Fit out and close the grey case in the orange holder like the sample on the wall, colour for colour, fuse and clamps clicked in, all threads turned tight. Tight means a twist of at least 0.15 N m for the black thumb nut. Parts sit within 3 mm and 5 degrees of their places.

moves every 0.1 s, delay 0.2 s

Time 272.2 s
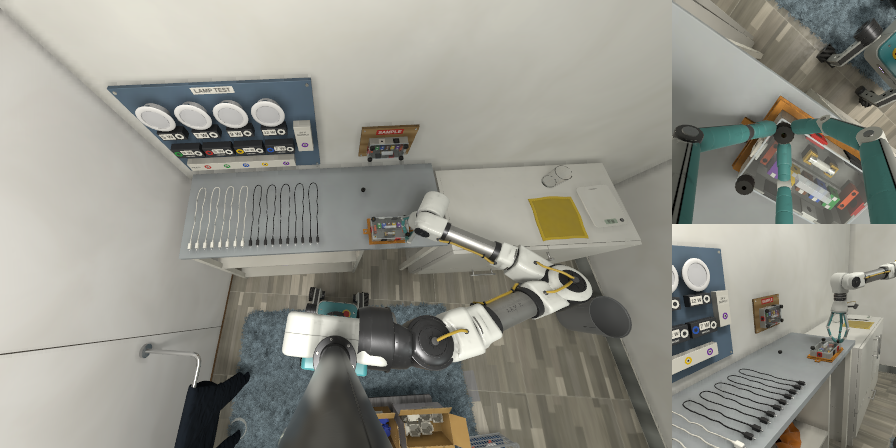C570 R576747329500600500400500497016t500485698i513507699m489507699e641660259

R500501498500578499500t500508498i483495494m512491495
R500501498500578500500m513492495
R500501498500577500500t500510497i482493493m515491493e495503514
R500501498500578500500t500512496i481492492m518490492
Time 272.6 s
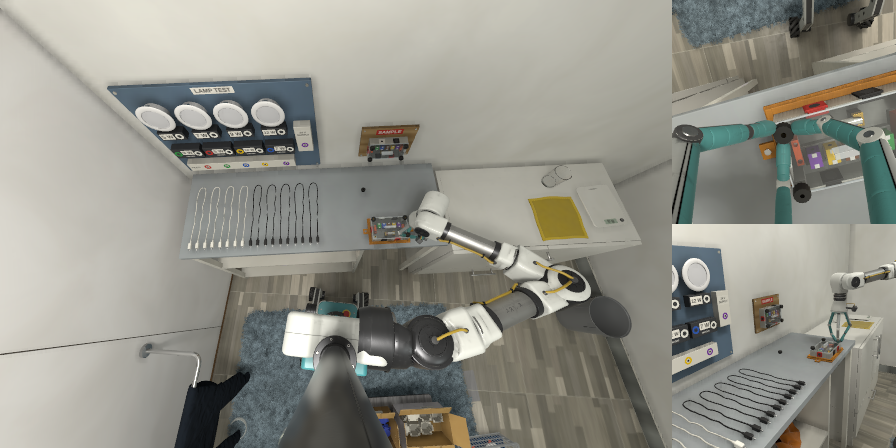C570 R577747329500600500434500575016t500484698i513507699m488506699e641660259

R500501498500578500500i480491492m519490492
R499501498500578500500
R499501498500577500500e495504514
R499500498500577500500
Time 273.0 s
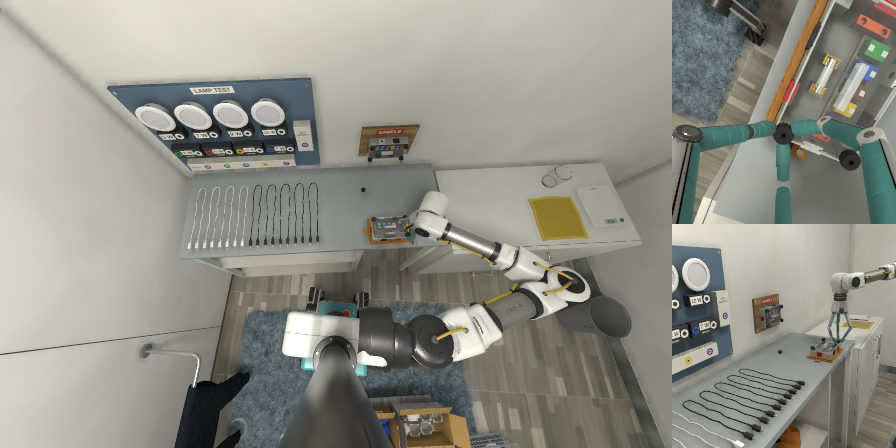C570 R577747329500600500516500599016t500484698i512507698m488506699e641661258

R499500498500578500500
R499501498500578500500t500506498i489496496m510494496
R499501498500578500500t500501500i500500501m500500501e494505515
R499501498500551500500t500499500i501500500m499500500
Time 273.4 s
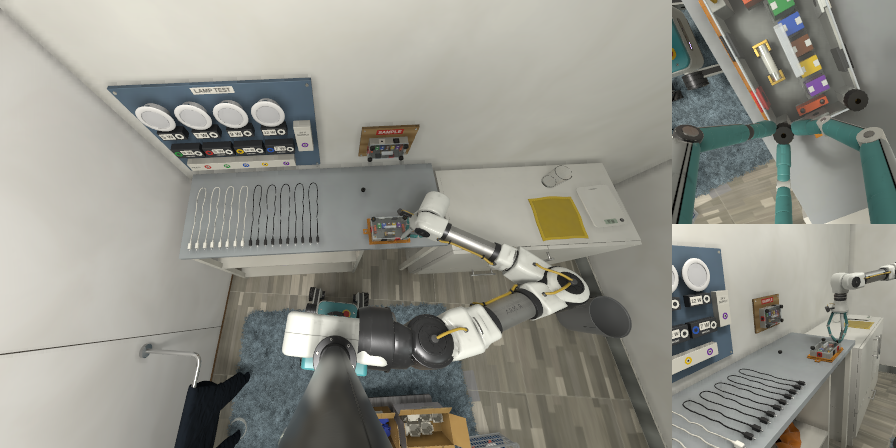C570 R577747329500600500586500551016t500485698i513507698m488506699e641662258

R499501499500505500500m499500500
R499501499500461500500i499500499
R499501500500436500500
R499500499500426500500i499500500e493500519
